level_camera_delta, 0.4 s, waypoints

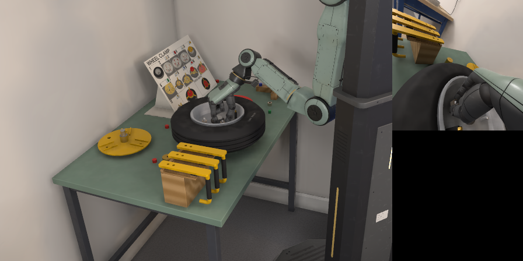R 39 797 1545, 0 100 0, -98 0 -18, 5, tips 21 39 149, 21 72 150, 9 54 75, -14 52 68. Base. Camera 1647, -4 47 88, 100 8 0

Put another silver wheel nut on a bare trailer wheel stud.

R500500501500500500507t493496500i506503500m500500504r500499503
